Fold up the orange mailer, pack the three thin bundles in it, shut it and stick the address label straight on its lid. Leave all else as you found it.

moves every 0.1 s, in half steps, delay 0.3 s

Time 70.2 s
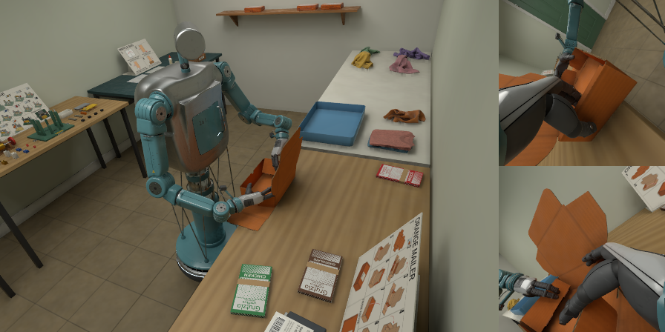C534 R498717528541505591591494460096t512485621i521606624m505606626e391696514 L522729571528594479548506588042t515481625i521423626m504426626e482691658

Rt502501501 Li500503500m500500499
R498516499 Li500504499
Rt502500500
hold
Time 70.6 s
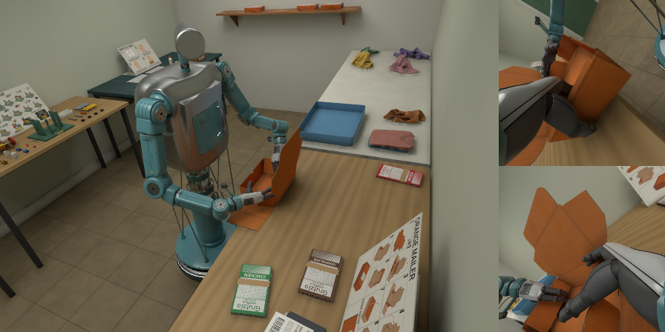C534 R498716528541504591591498459096t513488623i521606624m505605625e390696513 L522732571533593483546499589041t515481625i521424626m504426626e481692657

Rm491500500 Li500504500
hold
Rm491501500
Li500504500
hold
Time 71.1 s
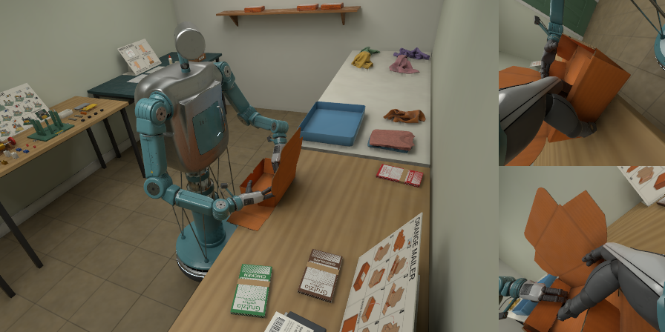C534 R498716528541504591591498460096t515488623i521606624m504606625e390696513 L522732571533593484546500589041t515481625i521425625m504425625e481692657

Lt500497500i500503500m500501501
L504502499t500494500i500501500m500504501
L506502500
L509502499t500495500i500500499m500502500
Rm492499499 L511502499t500496499i500504499m500503499
L509502499t501484495i500513497m500507497
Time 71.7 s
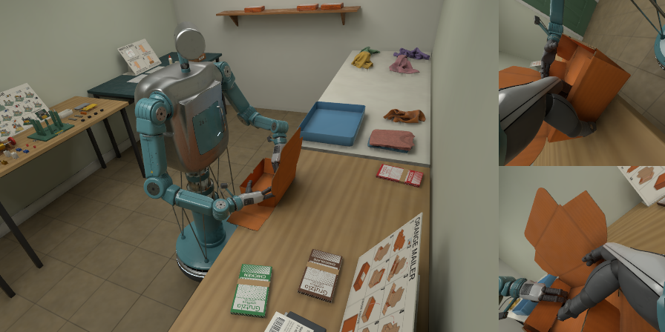C534 R498716528540504591591498460096t515488623i521606624m504607625e390696513 L523732571533593484546500589036t515478625i521425626m504427626e482692657

L509502499t503472490i499521495m500512496
L506500500498500501500t504468488i499523494m500513496
Rm492499500 L504498501493502504500
L501498498490504505500t502472489i500514496m500506499
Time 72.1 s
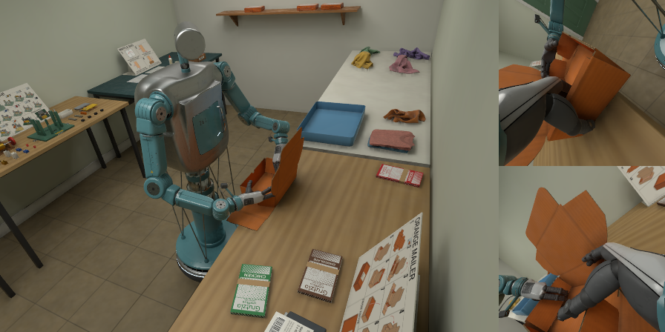C534 R498716528541504591591498460096t515488623i521606624m504606625e390696513 L525732572533593484546499589023t516471623i521432624m504433624e483691657

Rm492499501 L501498498491504503500i499514495m500506498
L501498498491504503500t502474489i499515495m501508498
Rm492498501 L501496498489504503500i499516494
L501496498489504503500
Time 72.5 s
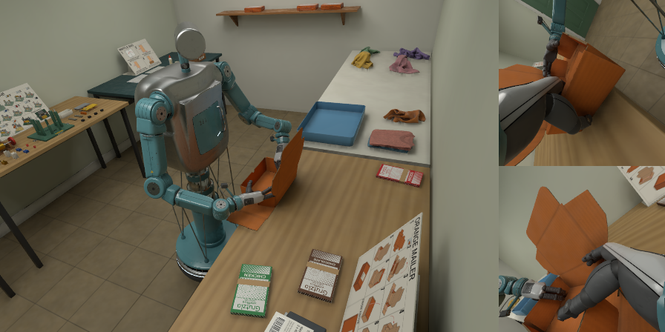C534 R498716528541504591591498459096t515488623i521606624m504607625e390696513 L526732573531593480547504588011t516464622i521438624m504438623e483691659

R498518501 L501498498491504503500m500508497
L501500498489504501500
Rm492498500 L499500498488504498500
L498498499489504496500
